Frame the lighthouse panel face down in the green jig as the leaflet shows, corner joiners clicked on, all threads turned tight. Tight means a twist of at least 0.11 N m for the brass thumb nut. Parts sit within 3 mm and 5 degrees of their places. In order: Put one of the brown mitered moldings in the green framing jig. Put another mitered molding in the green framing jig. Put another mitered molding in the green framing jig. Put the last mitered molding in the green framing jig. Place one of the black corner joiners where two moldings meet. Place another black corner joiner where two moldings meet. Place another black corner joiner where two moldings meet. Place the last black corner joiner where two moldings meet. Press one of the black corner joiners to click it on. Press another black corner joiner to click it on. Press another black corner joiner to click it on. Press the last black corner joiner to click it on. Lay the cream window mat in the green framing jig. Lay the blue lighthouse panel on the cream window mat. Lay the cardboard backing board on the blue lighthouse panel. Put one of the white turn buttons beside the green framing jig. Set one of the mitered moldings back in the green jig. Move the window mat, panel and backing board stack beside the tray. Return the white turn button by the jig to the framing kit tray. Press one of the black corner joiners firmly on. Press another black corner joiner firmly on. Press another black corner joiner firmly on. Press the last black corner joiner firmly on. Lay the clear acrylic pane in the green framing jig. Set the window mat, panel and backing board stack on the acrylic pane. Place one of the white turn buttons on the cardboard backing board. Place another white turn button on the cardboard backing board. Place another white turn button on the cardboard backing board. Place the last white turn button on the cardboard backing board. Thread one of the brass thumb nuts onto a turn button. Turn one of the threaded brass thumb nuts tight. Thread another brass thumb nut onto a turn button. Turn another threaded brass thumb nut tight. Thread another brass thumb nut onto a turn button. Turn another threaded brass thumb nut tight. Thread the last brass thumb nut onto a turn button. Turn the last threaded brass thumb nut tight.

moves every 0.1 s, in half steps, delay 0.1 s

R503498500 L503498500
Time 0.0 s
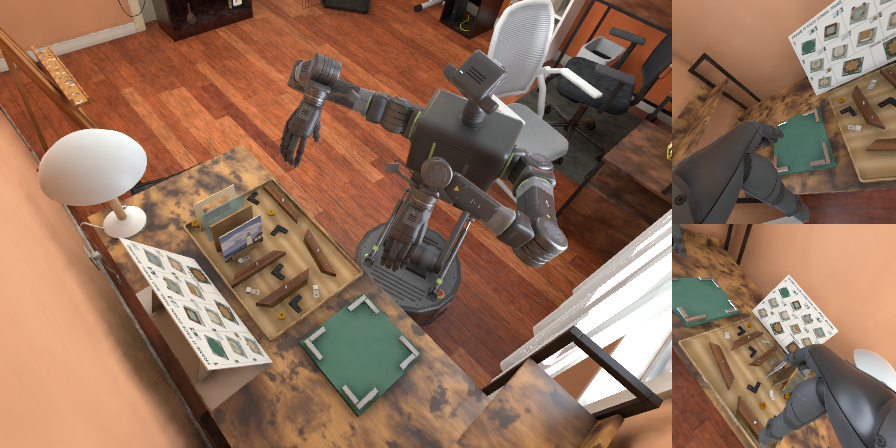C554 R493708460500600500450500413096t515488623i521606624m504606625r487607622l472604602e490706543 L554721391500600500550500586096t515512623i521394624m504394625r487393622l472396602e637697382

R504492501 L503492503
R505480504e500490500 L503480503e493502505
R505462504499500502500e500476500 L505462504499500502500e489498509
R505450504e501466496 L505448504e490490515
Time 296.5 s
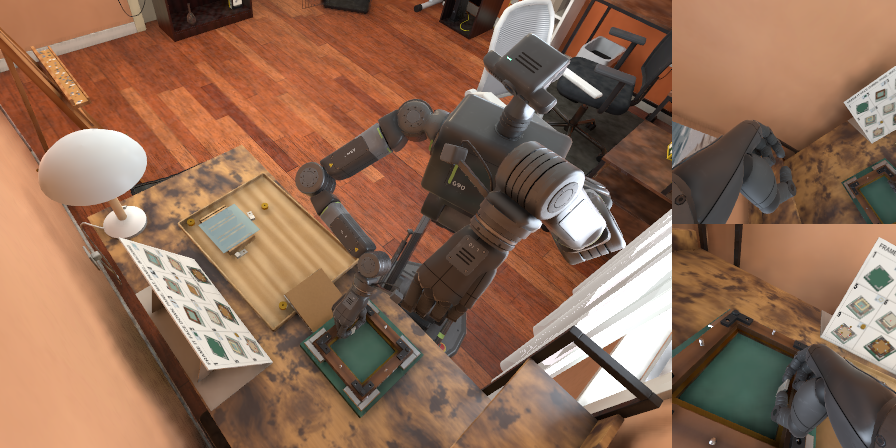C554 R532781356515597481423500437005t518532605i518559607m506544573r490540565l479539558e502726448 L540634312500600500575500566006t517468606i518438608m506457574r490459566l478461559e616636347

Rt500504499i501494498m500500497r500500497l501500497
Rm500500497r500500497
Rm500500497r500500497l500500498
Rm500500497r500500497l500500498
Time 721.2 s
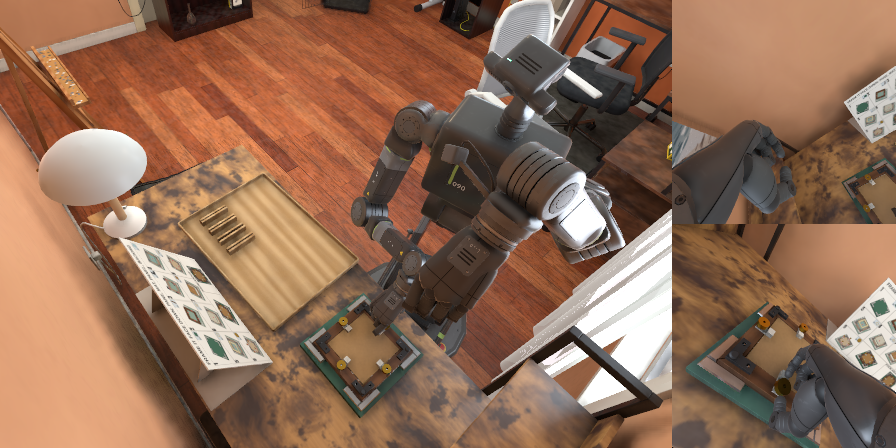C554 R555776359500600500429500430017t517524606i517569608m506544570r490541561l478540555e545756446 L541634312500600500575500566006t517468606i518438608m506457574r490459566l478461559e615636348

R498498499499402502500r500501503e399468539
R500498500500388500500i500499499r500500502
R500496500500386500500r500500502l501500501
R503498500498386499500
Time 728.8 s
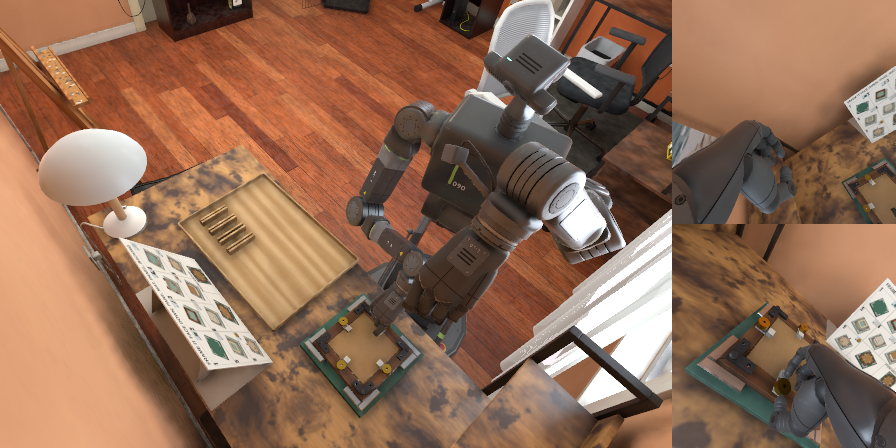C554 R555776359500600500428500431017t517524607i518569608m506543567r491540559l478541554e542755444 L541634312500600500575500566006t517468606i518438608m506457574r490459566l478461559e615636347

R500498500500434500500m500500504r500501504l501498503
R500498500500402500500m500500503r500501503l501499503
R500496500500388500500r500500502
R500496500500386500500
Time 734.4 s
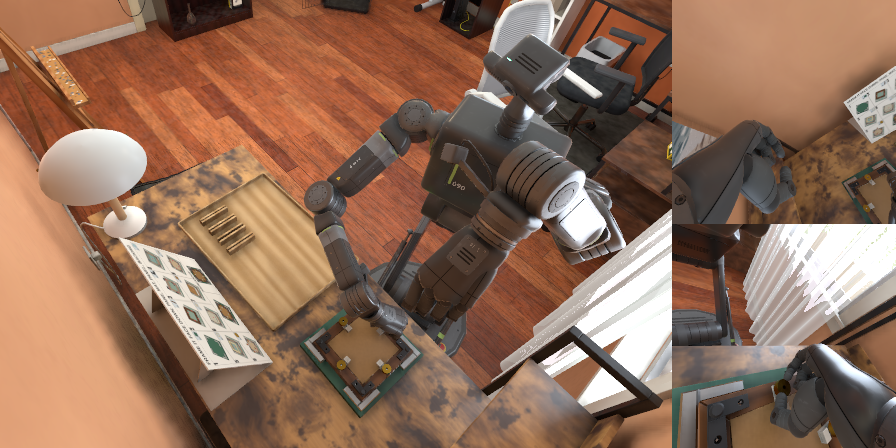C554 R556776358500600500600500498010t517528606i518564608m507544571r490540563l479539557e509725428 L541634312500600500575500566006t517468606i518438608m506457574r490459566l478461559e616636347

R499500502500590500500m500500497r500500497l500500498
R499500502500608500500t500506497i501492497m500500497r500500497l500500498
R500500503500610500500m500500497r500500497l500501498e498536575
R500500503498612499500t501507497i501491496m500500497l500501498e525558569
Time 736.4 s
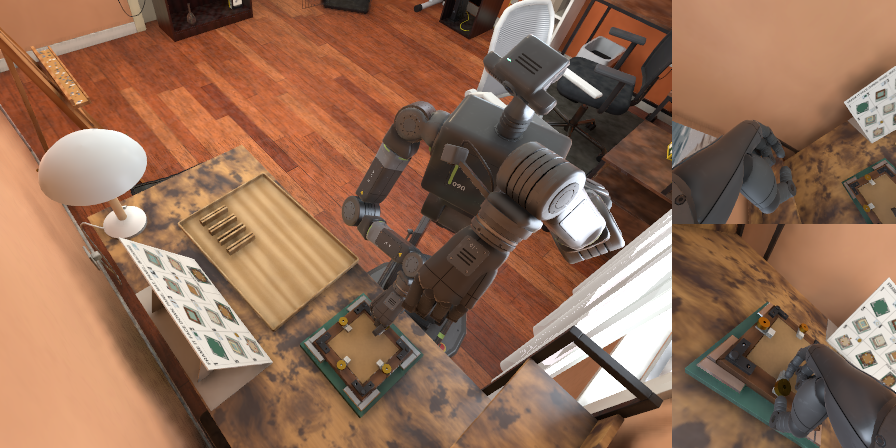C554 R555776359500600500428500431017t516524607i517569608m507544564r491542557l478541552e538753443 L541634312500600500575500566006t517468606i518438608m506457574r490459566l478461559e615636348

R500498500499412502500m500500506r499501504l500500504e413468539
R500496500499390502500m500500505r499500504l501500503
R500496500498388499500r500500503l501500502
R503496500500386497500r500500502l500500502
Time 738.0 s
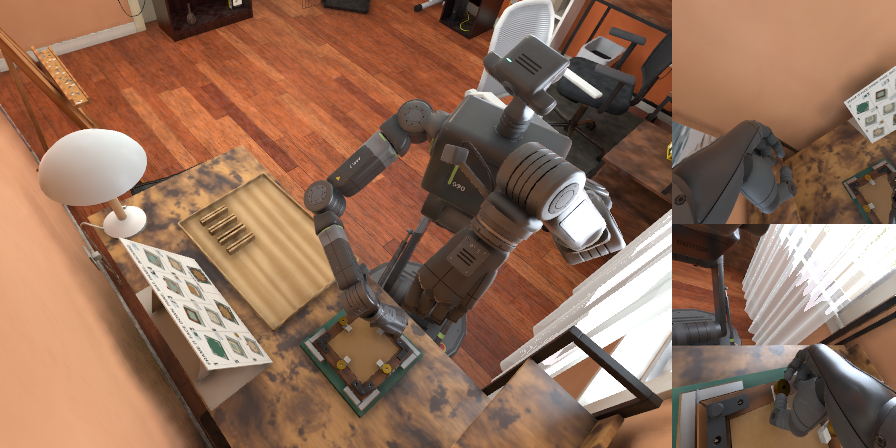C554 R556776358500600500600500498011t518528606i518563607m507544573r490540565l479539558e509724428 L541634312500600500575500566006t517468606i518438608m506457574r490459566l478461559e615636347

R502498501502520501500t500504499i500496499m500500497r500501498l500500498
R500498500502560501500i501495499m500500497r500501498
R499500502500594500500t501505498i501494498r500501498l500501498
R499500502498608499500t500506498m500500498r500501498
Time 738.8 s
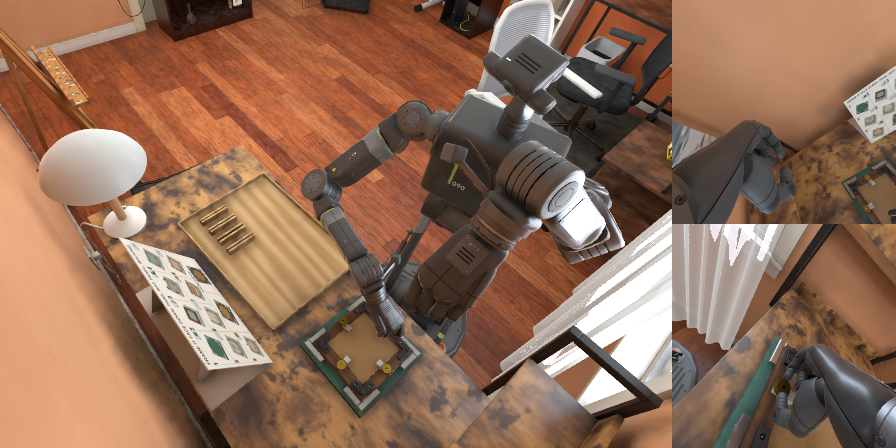C554 R555776358500600501551501414010t517529607i518564608m507544567r490542560l478541554e510736449 L540634312500600500575500566006t517468606i518438608m506457574r490459566l478461559e615636347

R500500503500614500500
R500500503500614500500t502509496i502490495m500501498r500501498l500501498
R500500503499616502500
R502500504500616503500t501510495i501489494m500501498r500501498
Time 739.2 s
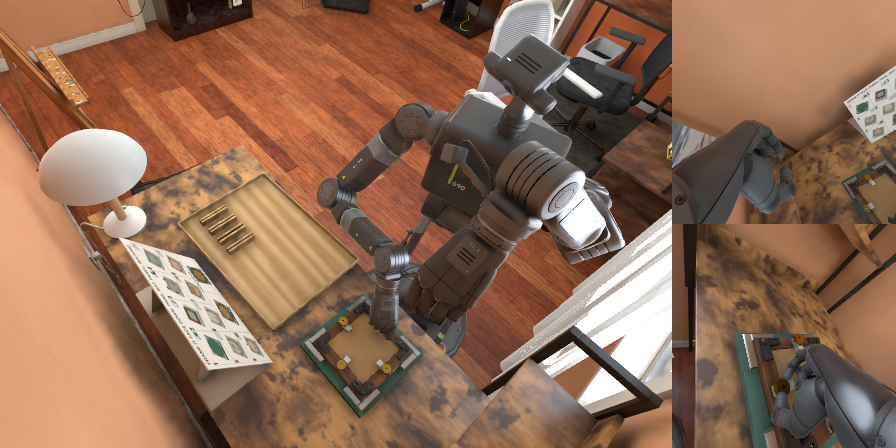C554 R555776359501600500475501403010t518529606i518564608m507545564r490542558l478541552e526749449 L541634312500600500575500566006t517468606i518438608m506457574r490459566l478461559e615636347

R502500504502598501500t501506498i501493497m500500499r500500499e586532456
R502498504502560501500t500501500i501499500m500499501r500500501l500500501
R502498501500506503500t500499500i501501500
R500498500500448503500t500498500i500502500m500500501r500500501
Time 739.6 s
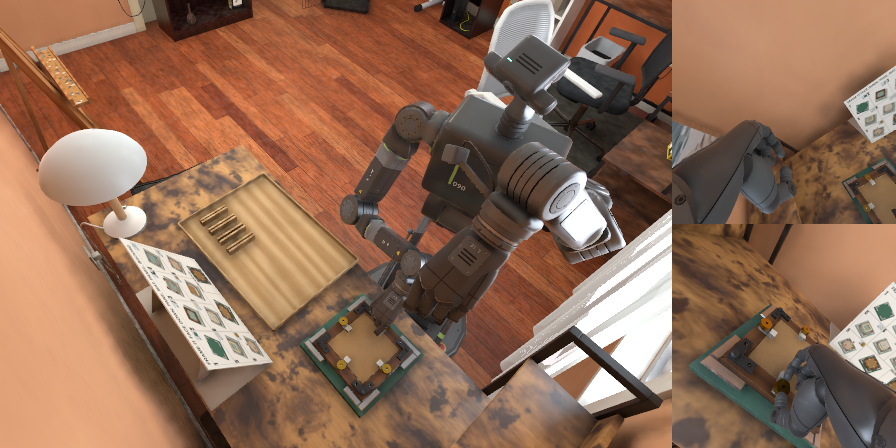C554 R555776359501600500429500429010t518529607i518564608m507545564r490542557l478542552e537753443 L541634312500600500575500566006t517468606i518438608m506457574r490459566l478461559e615636348

R500498500500408500500t500497500i500502500e409464537
R500498500500388500500t499497500i499503500
R500496500500386500500t499497500i499504500m500499503r500500502l500500501
R501496498500386500500i499503500m500499506r499500503l501498504
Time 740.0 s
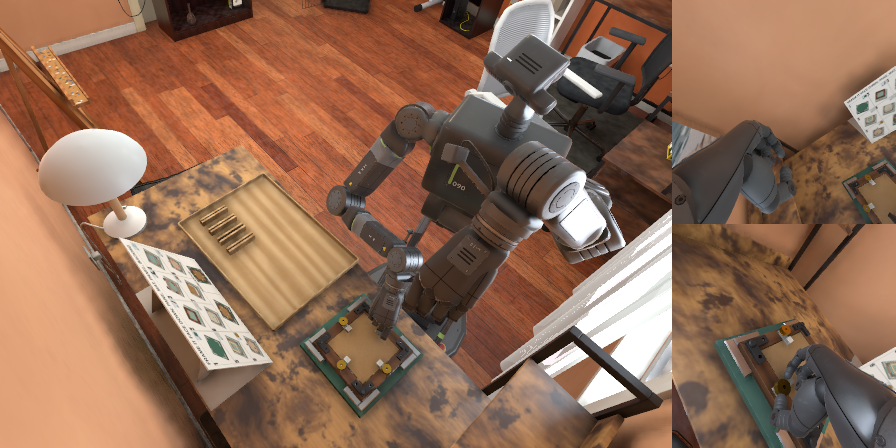C554 R555776359499600501473501404014t517526606i518567608m507545565r490542558l478542553e523747449 L541634312500600500575500566006t517468606i518438608m506457574r490459566l478461559e615636348

R501496498498386499500m500499507r500498506
R501496498498388499500m500500505l500500503
R501496498500390497500m500500503r500498503l500500502
R503496497500392497500r500500502l500500502
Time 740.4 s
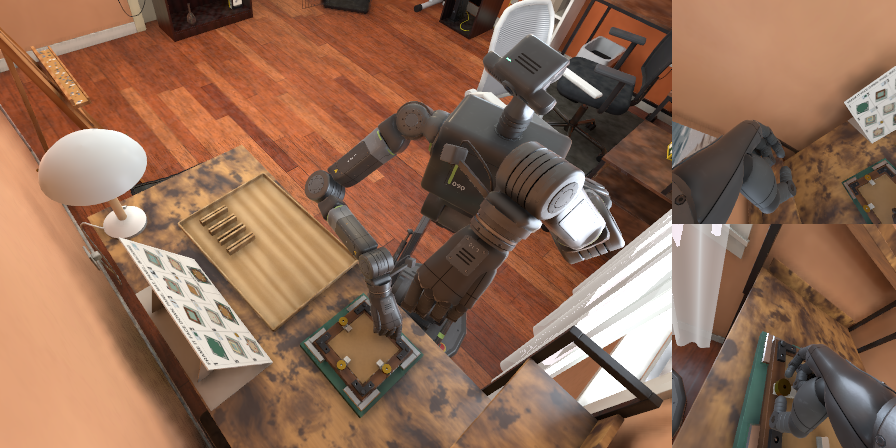C554 R555776359499600501556501417017t517524607i517570608m507543572r490540564l478540557e506731445 L540634312500600500575500566006t517468606i518438608m506457574r490459566l478461559e615636347

R504496498500390497500t501504500i501496500m500500502r500500502l501499502
R506496500498388499500t501505500i501494500
R506496500498396499500
R506498500500432500500i500494500
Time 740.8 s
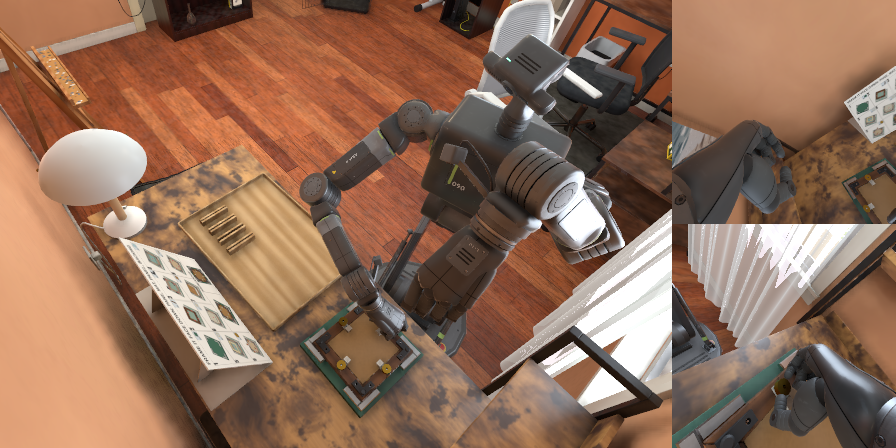C554 R556776358499600500598500478011t517528607i518565608m507543575r490540566l479539559e508725431 L540634312500600500575500566006t517468606i518438608m506457574r490459566l478461559e615636347

Rt500497499i500499499
Rt499502498i500496497m500500498r500500499l500500499
Rt499506497i501494496m500500497r500500497l500500497
Rt500503499i501496498m500500497
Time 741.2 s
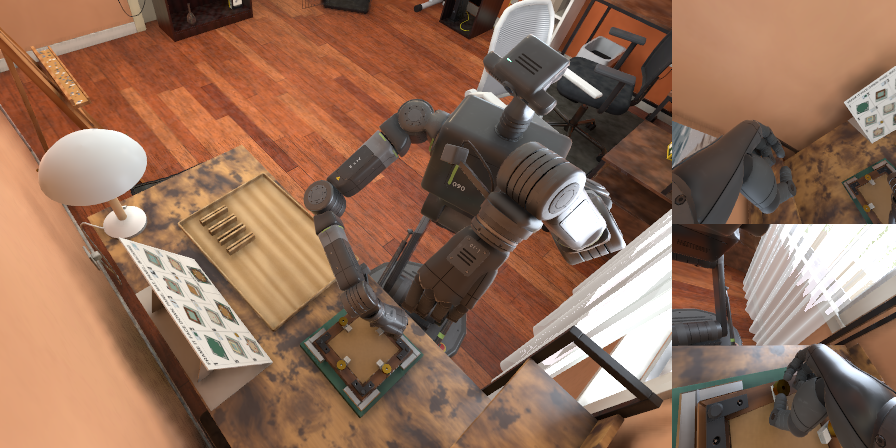C554 R556776358500600500600500498011t518527606i518563607m507543574r490540566l479539559e509724428 L541634312500600500575500566006t517468606i518438608m506457574r490459566l478461559e615636347

R502500501t500503499m500500497r500500497l500500498
Ri501494498m500500497r500500497l500501498
R502500501500526500500t500504498m500500497
R500500500500568500500i501493497m500500497r500501498l500501498
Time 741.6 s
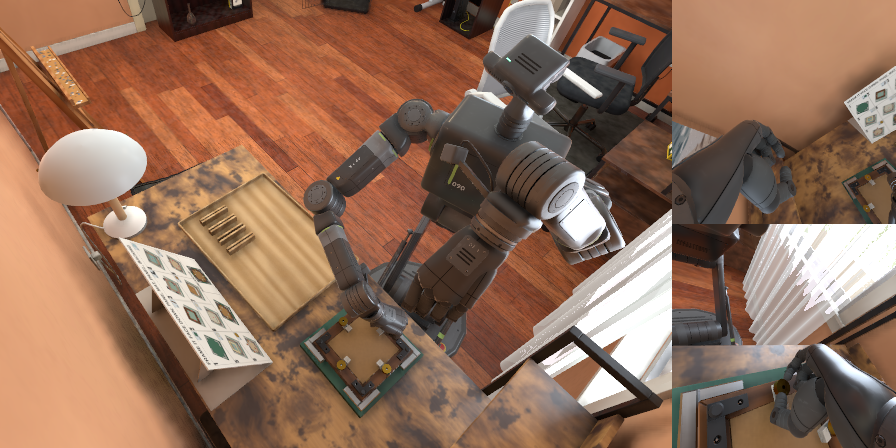C554 R556776358500600500600500498010t518528606i518563608m507543570r490540562l479540556e509724428 L541634312500600500575500566006t517468606i518438608m506457574r490459566l478461559e615636347

R499502502500600500500
R499500502498610499500t500505497i501492497m500501498r500501498l500500498e486528580
R500500503500610497500e511550576
R500500503500610497500t501507496i502491496m500501498r499501498
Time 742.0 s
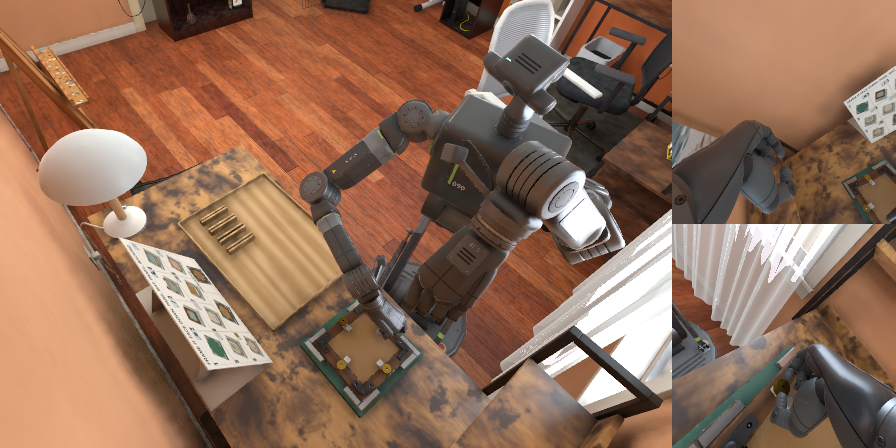C554 R555776358499600500578501437010t517529607i518563608m507544566r490541559l478541553e506730444 L541634312500600500575500566006t517468606i518438608m506457574r490459566l478461559e615636347

R500500503500612500500e544564549
R502500504499614502500t501508496i502490495m500500498r500501498l500501499
R502500504499614502500
R502500504500616500500
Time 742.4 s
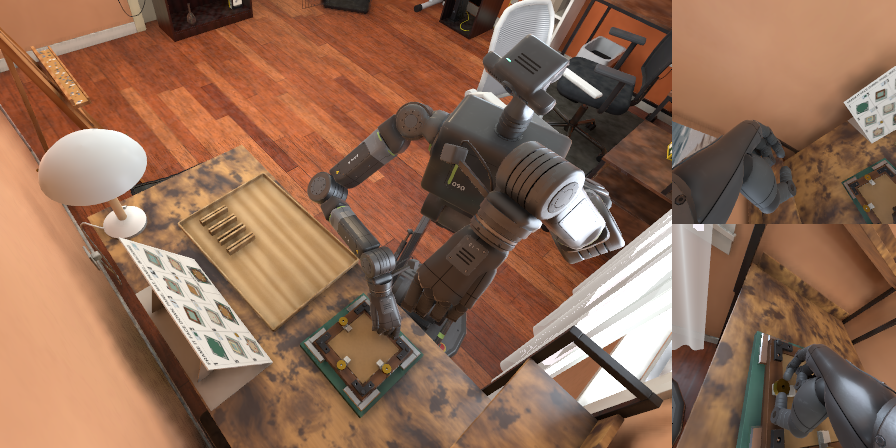C554 R555776359500600500513501401010t517529607i518564608m507545564r490542557l478541552e517743450 L541634312500600500575500566006t517468606i518438608m506457574r490459566l478461559e615636348

R502502504500618500500
R502502504500618500500m500501499r499501499l500500499e604548460
R502500504499596502500t501504498i501494498m500500499r500501499
R503500503500554503500t500501500i500499500m500499500r500499500l500500501e541510472
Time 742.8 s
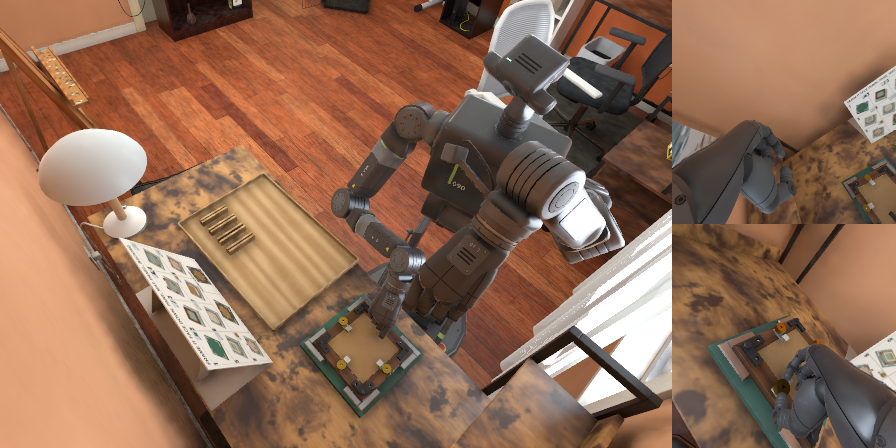C554 R555776359501600500439500421010t517529607i518564607m507545563r490543556l478542551e536753444 L541634312500600500575500566006t517468606i518438608m506457574r490459566l478461559e615636348

R502498501502498501500t500499500i500501500m500499501r500499501l500500501
R500498500502442501500t500498500i500502500m500500501
R500500500500404500500t500497501i500502500
R500498500500390500500t500497500i500503500
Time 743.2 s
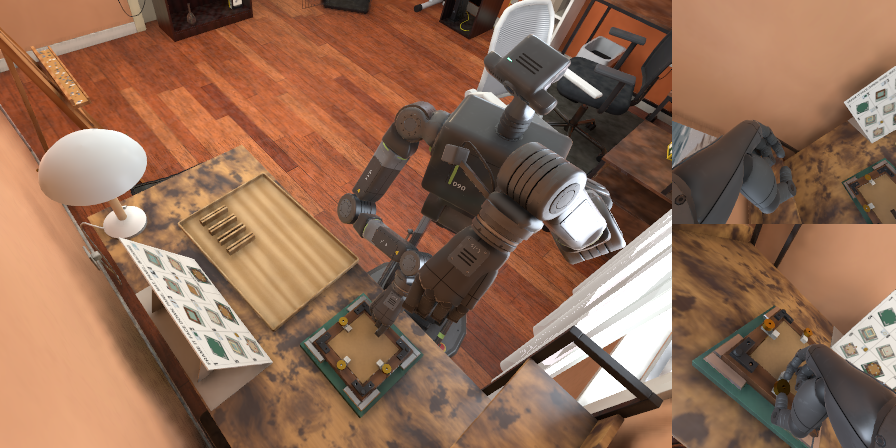C554 R555776359500600501449501414012t517528607i518565608m507544564r490542557l478542552e528749447 L541634312500600500575500566006t517468606i518438608m506457574r490459566l478461559e615636348

R500496500498388499500t500497500i499503500m500500502r500500502l501500501e398436525
R501496498498386499500t500499499m500499506r500498503l500500501
R501496498498388499500m500500506r500499506l501498504
R503494497498390499500m500500506l500499503
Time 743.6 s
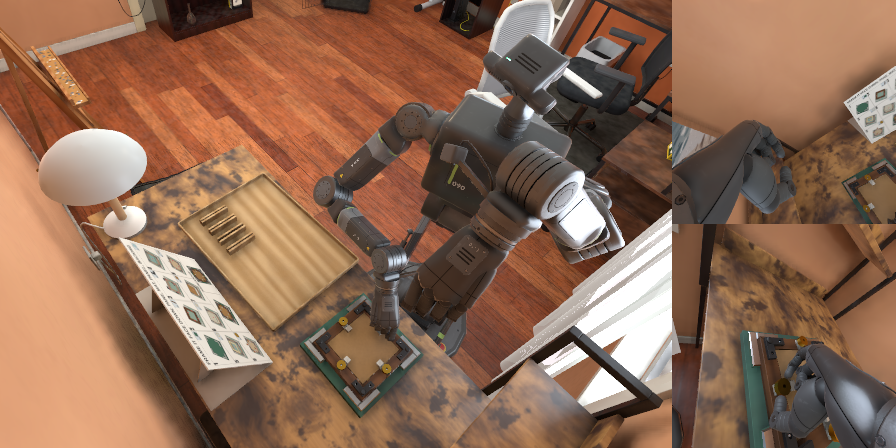C554 R555776359499600501514501401016t517525607i517568608m507544567r490541559l478542553e514740450 L540634312500600500575500566006t517468606i518438608m506457574r490459566l478461559e615636347

R501494498498392499500m499500504r500500504l501498504
R501496498500392497500m499500503l501499503e484458446
R504496498500392497500t501504500i500496500m500500502r500500502l501499503
R507496498500388497500t501505500i501495500
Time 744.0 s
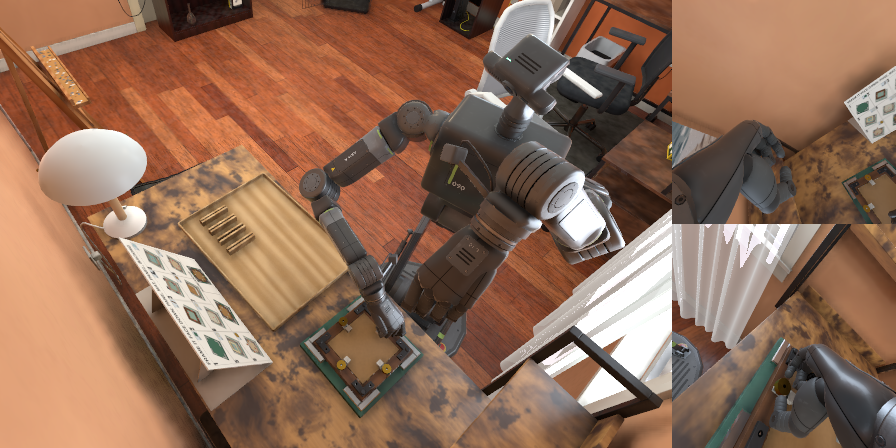C554 R555776359499600501584501445016t517525606i517568608m506544573r490540565l479539558e506727439 L540634312500600500575500566006t517468606i518438608m506457574r490459566l478461559e615636347

R506496500498400499500i501495500r500500501
R504498498500438500500i500495500
R503500500500476500500t499500499i500498499
Rt499503498i501496498m500500498r500500498l500501498
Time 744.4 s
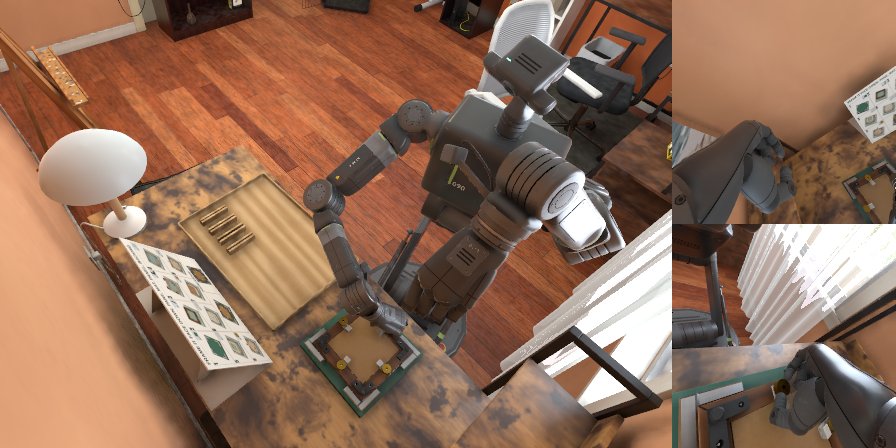C554 R556776358500600500600500498011t518528607i518564608m506544574r490540566l479539559e509724428 L541634312500600500575500566006t517468606i518438608m506457574r490459566l478461559e615636347

Rt499503498i501497498m500500497r500500497
Rt500504499i501496499m500500497r500500497
Rm500500497l500500499
Rt499503499r500501498l500500499
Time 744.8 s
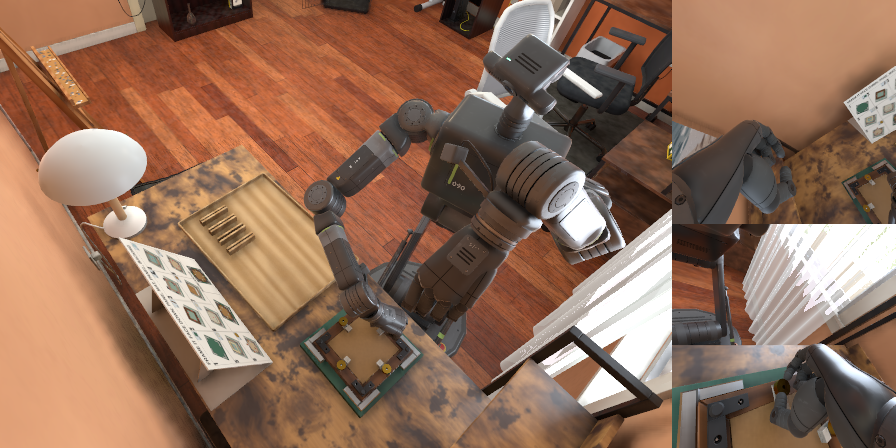C554 R556776358500600500600500498010t518529606i518564608m506544571r490540563l479540557e509724428 L541634312500600500575500566006t517468606i518438608m506457574r490459566l478461559e615636347

R502500501502530501500i500495498
R500502503502574501500
R499502502500602500500
R499500502498610499500
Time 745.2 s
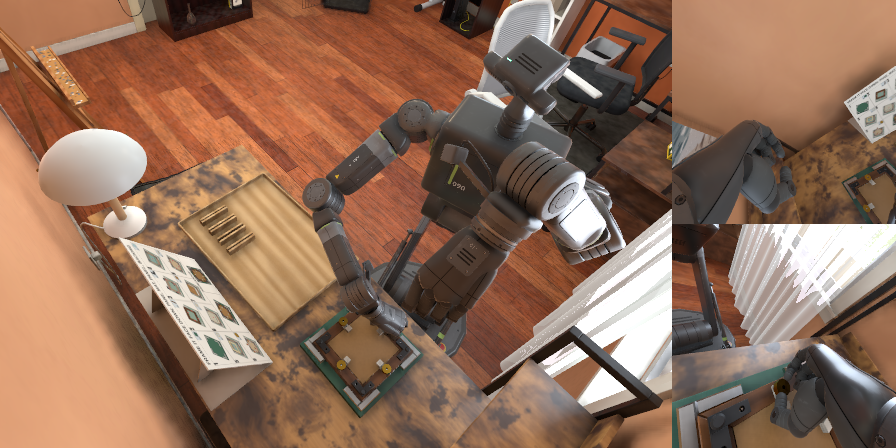C554 R556776358499600501597501477010t517529607i518564608m507544569r490541562l478540556e507726433 L541634312500600500575500566006t517468606i518438608m506457574r490459566l478461559e615636347

R500500503498610499500e511546573
R500500503498610499500
R500500503498612499500e547566546
R500500503500614500500
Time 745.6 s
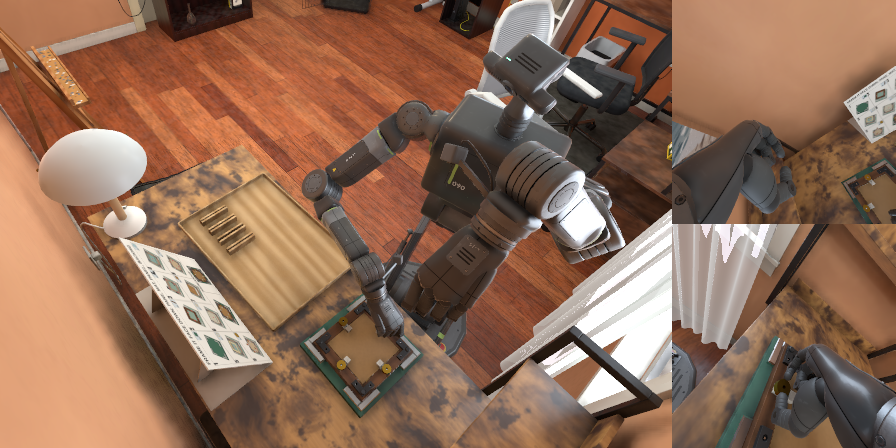C554 R555776359500600500548500412010t516529607i518564608m507544569r490541562l478540556e510736449 L541634312500600500575500566006t517468606i518438608m506457574r490459566l478461559e615636347

R500500503500616500500
R500502503500614500500
R500502503499616502500
R500502503499616502500e602544459
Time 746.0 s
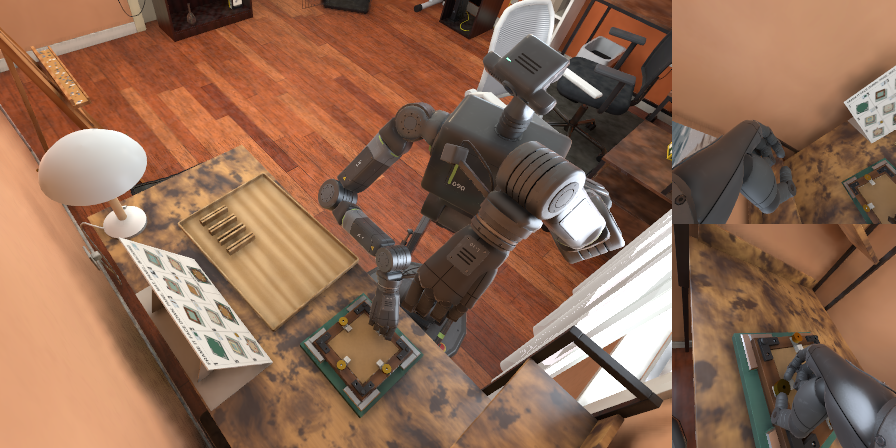C554 R555776359501600500472501404010t517529607i518564608m507544569r490541562l478540556e527749448 L541634312500600500575500566006t517468606i518438608m506457574r490459566l478461559e615636348

R502500504499594502500t500502499i500497499
R500500503502552501500t499500500i500499500e539510473
R500498503502494501500t500499500i500501500
R499498502502438501500t500498500i500502500
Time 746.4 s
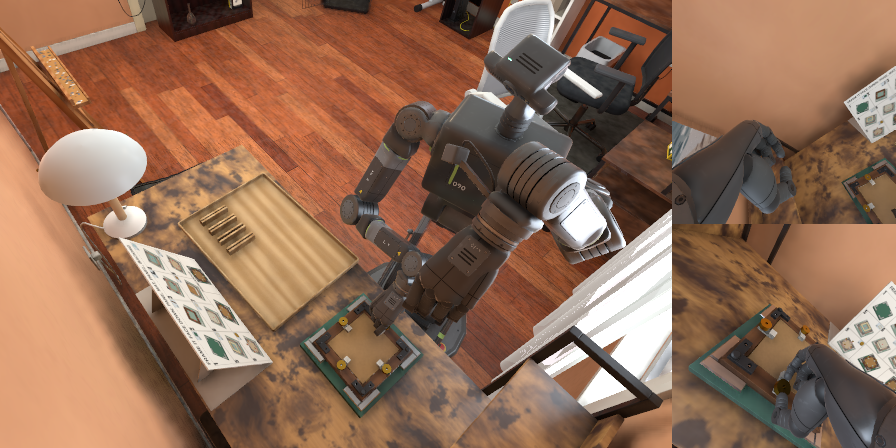C554 R555776359500600500429500429010t516529607i518564608m507544569r490541562l478540556e536752443 L541634312500600500575500566006t517468606i518438608m506457574r490459566l478461559e615636347

R499498502499402502500t500497501i500503500e405460542
R500498500497388500500t500496500i500504500
R501496498498386499500t500498500m500500502r500500502l500500502
R501496498498386499500t501499499m500500504r500499503
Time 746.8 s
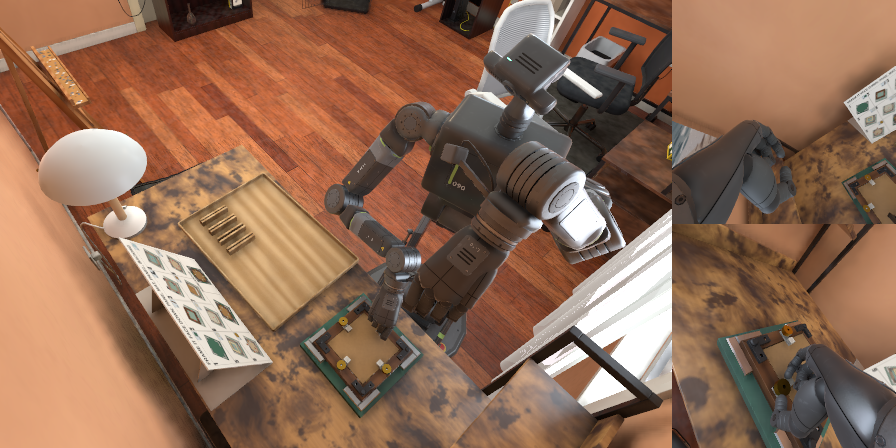C554 R555776359499600501487500401016t516525607i518568608m507544569r490541562l478540556e517743450 L540634312500600500575500566006t517468606i518438608m506457574r490459566l478461559e615636347

R501494498498388499500r500499503
R501494498500390497500r500500502l500500501
R503494497500392497500m500500501r500500502
R503496497498392499500r500500501
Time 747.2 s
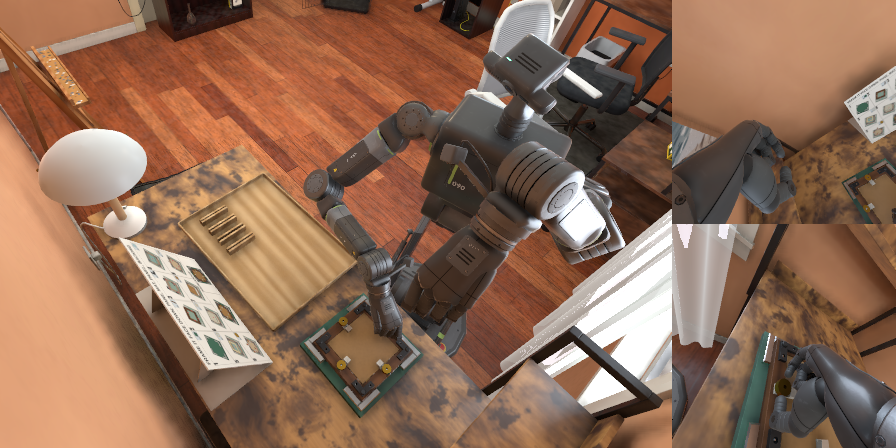C554 R555776359499600501560501420017t517525606i518569608m507544573r490541565l478540558e505730445 L540634312500600500575500566006t517468606i518438608m506457574r490459566l478461559e615636347

R505496497498390499500t500504500i500495500l501499501e506474429
R506496500500388500500t500505500
R506496500501404498500i500495500
R504498501501442498500i501495500
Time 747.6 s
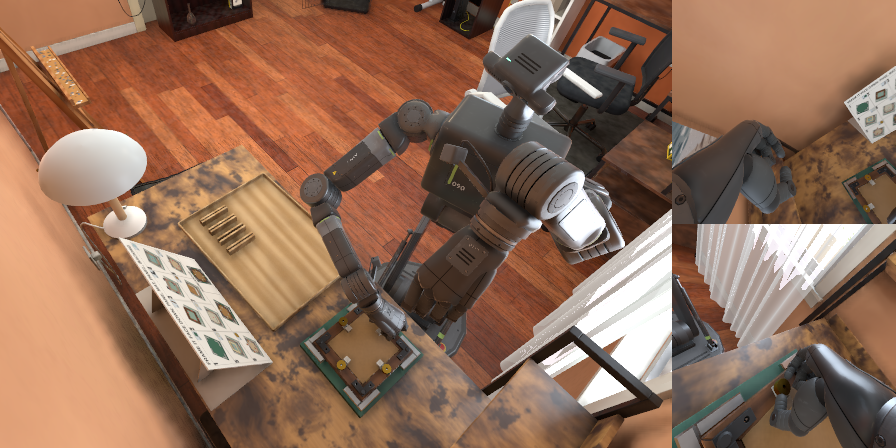C554 R556776358499600500598501482011t517528606i517565608m507544574r490540566l479539560e508725430 L540634312500600500575500566006t517468606i518438608m506457574r490459566l478461559e615636347

Rt500498500i500499499
Rt500501499i501497498m500500499r500500499l500500499
R502500501t500502499m500500498r500500497l500501498
Rt501504499i501496499m500500497
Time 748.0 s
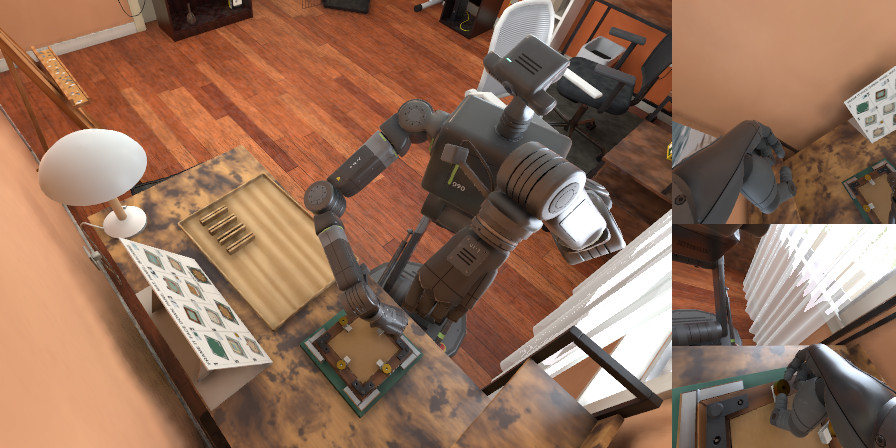C554 R556776358500600500600500498011t517527606i518563607m507544574r490540566l479539559e509724428 L541634312500600500575500566006t517468606i518438608m506457574r490459566l478461559e615636347

Ri500496499m500500497r500500497l500501498
R502500501500502500500
R502502501500536500500r500501499l500500499
R500502500500578500500i501495498m500500499r500501499l500500499
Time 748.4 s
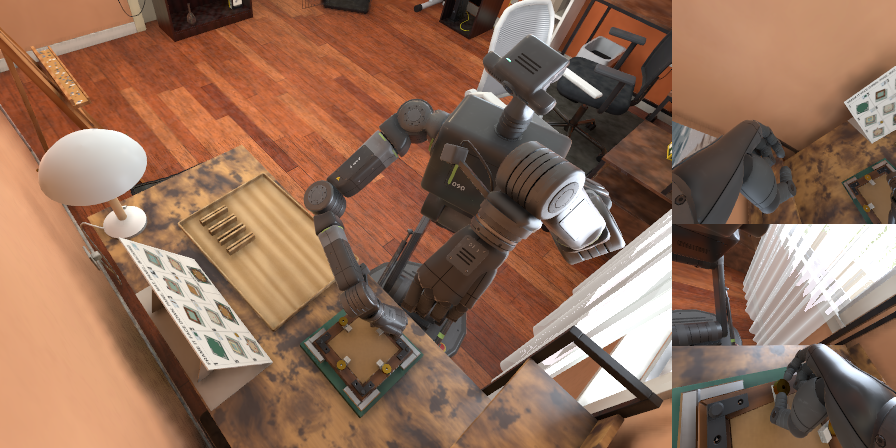C554 R556776358500600500600500496010t518529606i518564608m507544570r490540562l478540557e508725430 L541634312500600500575500566006t517468606i518438608m506457574r490459566l478461559e615636347

R499502502500604500500
R500500503500610500500t500504498i501494498m500500498r500500498l501500498
R500500503498608499500e512546571
R500500503498608499500t500505497i501492497m500500498
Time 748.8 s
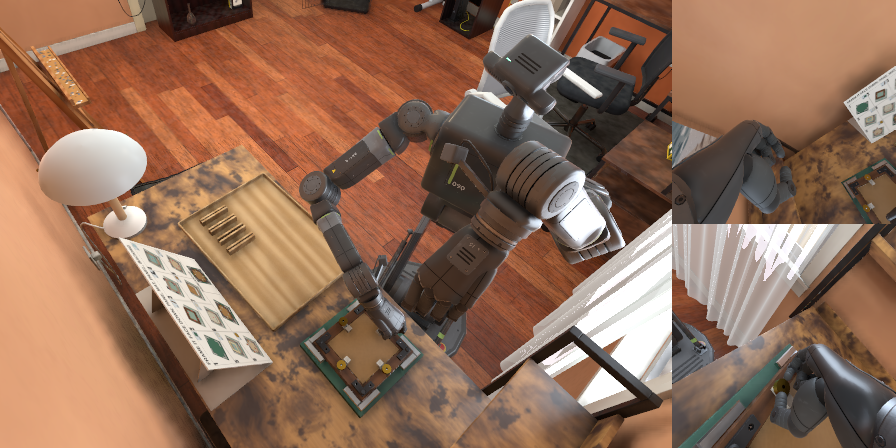C554 R555776358499600501581501441010t518529606i518564608m507544569r490541561l479540555e505728441 L541634312500600500575500566006t517468606i518438608m506457574r490459566l478461559e615636347

R502502504498612499500t500506497r499501499l500501499
R502502504500614500500
R502500504500614500500t501507497i502490496m500501498r500501498l500501499
R500502503500616500500
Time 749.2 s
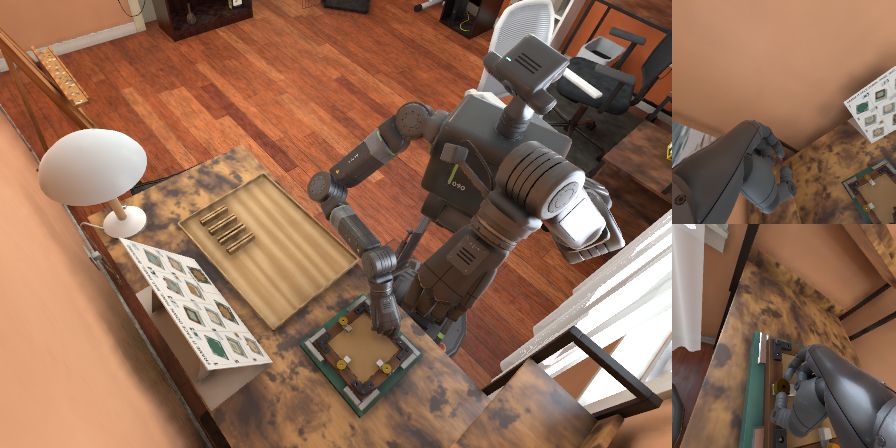C554 R555776359500600500519500402010t517529606i518564608m507544567r490542559l479541554e513739450 L541634312500600500575500566006t517468606i518438608m506457574r490459566l478461559e615636347

R502502501499618502500t501508496i502489495m500501498r500501498l500500498
R503502503502618501500t501508497e608548456
R503500503502590501500t500504498i501495498l500500499
R503500503500546503500t499500500i501500500m500500501r500499501l500500501
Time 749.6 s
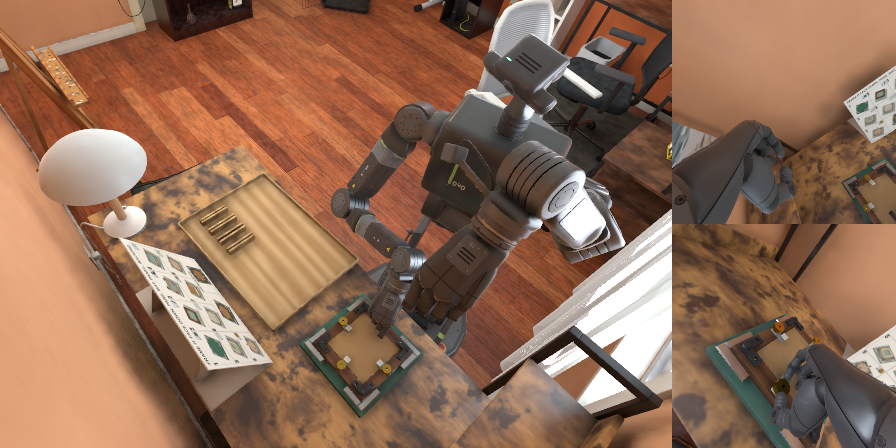C554 R555776359501600500443500418010t518529606i518564608m507545565r490543557l478541552e532751446 L541634312500600500575500566006t517468606i518438608m506457574r490459566l478461559e615636347

R502498501500486503500t500499500i500501500
R500498500500432500500t500497500i499502500e431476527
R498498499500400500500t500497500i499502500
R499498502500388500500t500496500i500503500
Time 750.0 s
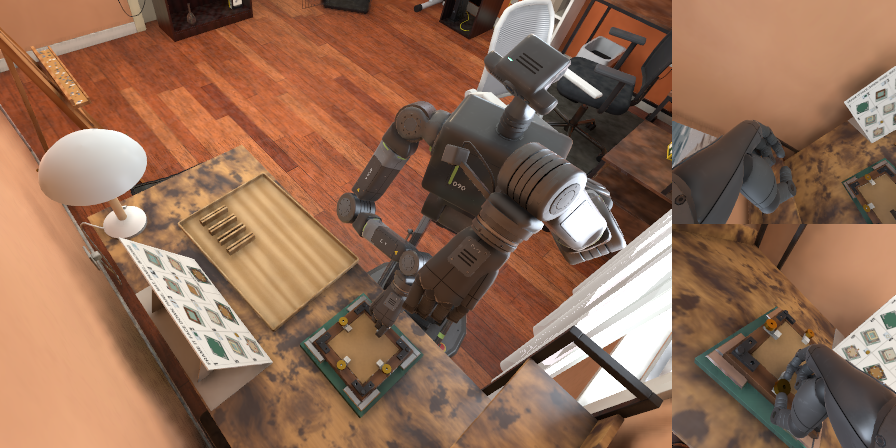C554 R555776359500600501452501413013t517527606i518566608m507545565r490542558l478541553e526749447 L541634312500600500575500566006t517468606i518438608m506457574r490459566l478461559e615636347

R502496501498386499500t500498500i500503500m500499502r500500502l501500501
R503496500498386499500m500499505r500498503l500500503
R503496497498386499500m500499505r500498504l501498505
R501494496498390499500m500500505r500498503
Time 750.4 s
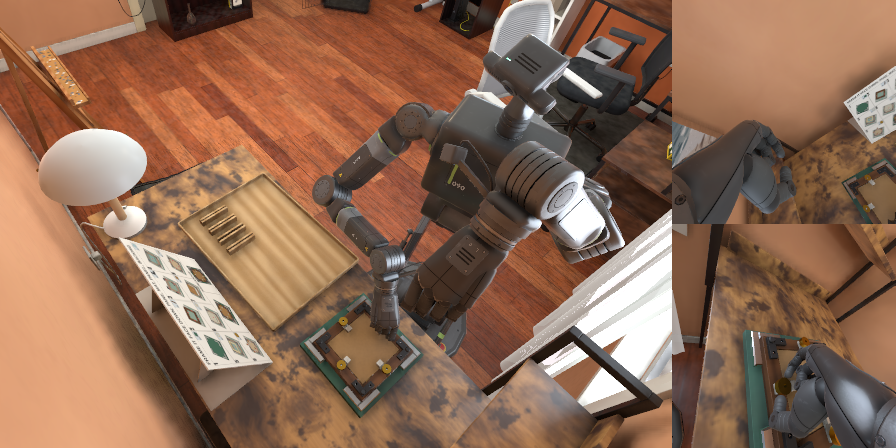C554 R555777359499600501528502404017t517525606i517569608m507544569r490540561l478541555e510736449 L540634312500600500575500566006t517468606i518438608m506457574r490459566l478461559e615636347

R501494496498394499500m500500504r500500502l501499503
R501496498498394499500r500500502
R504496498500390497500t500505500i500495500r500501503l500500502
R506496500500386497500l500500501
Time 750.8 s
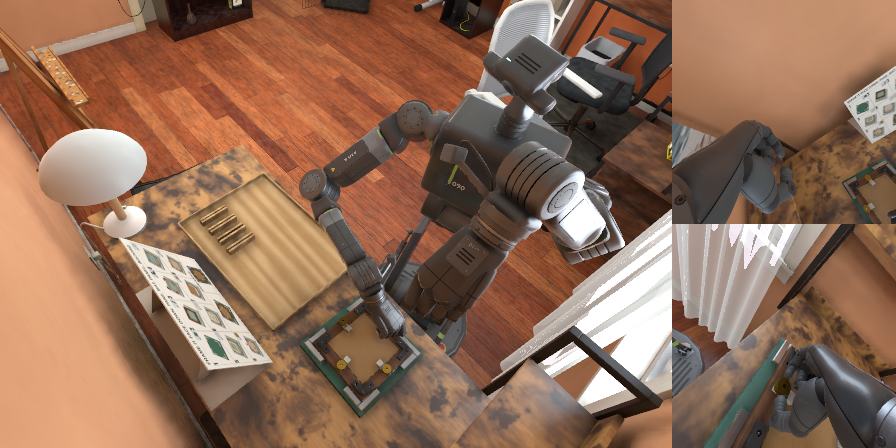C554 R555777358498600500580502440017t517525606i517569608m507544574r490540564l479539559e505728441 L540634312500600500575500566006t517468606i518438608m506457574r490459566l478461559e615636347

R507496498500406497500i500495500
R506498500500446500500t500502500i500500499
Rt500499499i501498498
Rt500502498i501495498m500500498r500500498l500500498
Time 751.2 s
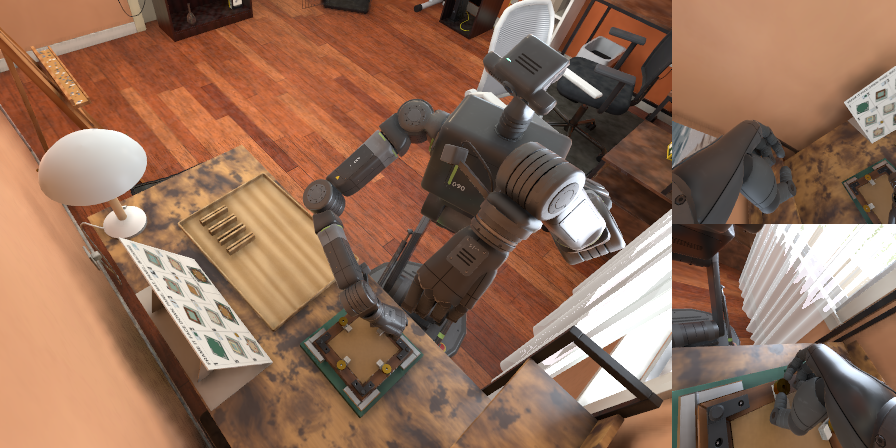C554 R556776358500600500600500498011t518528607i517565608m507544574r490540566l479539560e509724428 L541634312500600500575500566006t517468606i518438608m506457574r490459566l478461559e615636347

R502500501t500503498m500500497r500500497
Rt500503499m500500497r500500497l500500497
Rt500503499i501495499m500500497r500500497
R502500501500504500500t500504498i501495498m500500497r500501498l500501498
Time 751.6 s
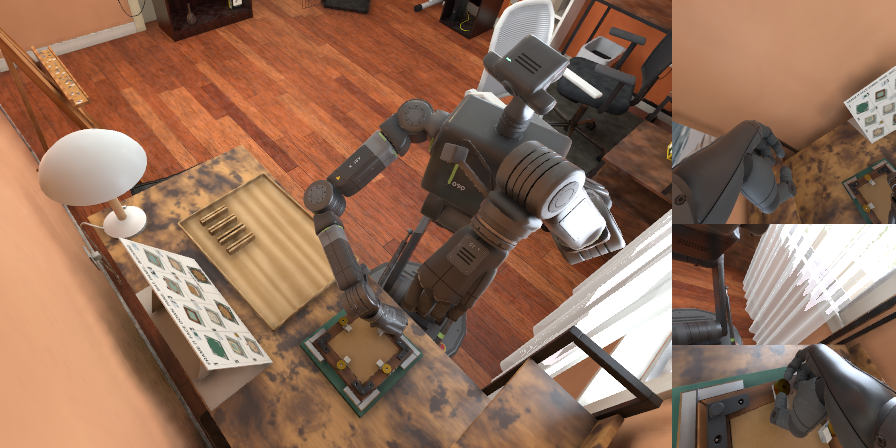C554 R556776358500600500600500498010t518528606i518564607m507544571r490540563l478539557e509724428 L541634312500600500575500566006t517468606i518438608m506457574r490459566l478461559e615636347

R502500501500540500500i501494498r500501498l500501498
R499500502500580500500
R499500502500606500500t500506497i501493497m500500498r500501498l501500498
R500500503498610499500e490530579
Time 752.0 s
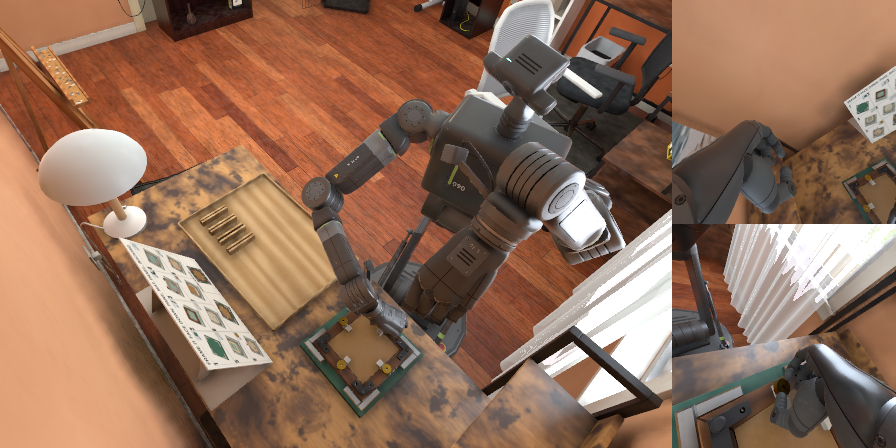C554 R556776358499600500596501474010t518529606i518564607m507544568r490541561l478540555e506725434 L541634312500600500575500566006t517468606i518438608m506457574r490459566l478461559e615636347

R500500503498608499500t501507497i501491497m500500498r499501498l500501499e515550571
R500500503498610499500
R500500503498612499500t501508496i501490495m500501498r500501498l500501499
R500500503500614500500
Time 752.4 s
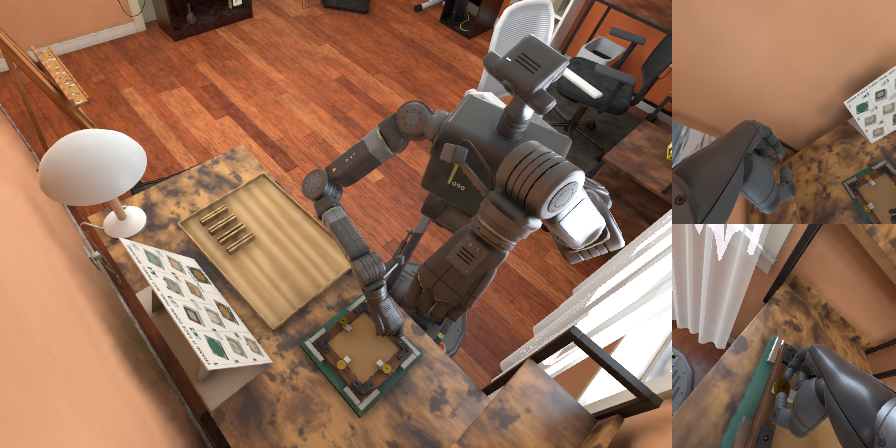C554 R555776358500600501553501415010t517529607i518564608m507544566r490542559l478541553e508733447 L541634312500600500575500566006t517468606i518438608m506457574r490459566l478461559e615636347

R500500503500616500500t501509496i502489495m500501498l500500498
R500500503500618500500
R502500504499618502500
R503502503499614502500i502490495m500500499r500500499e606548457
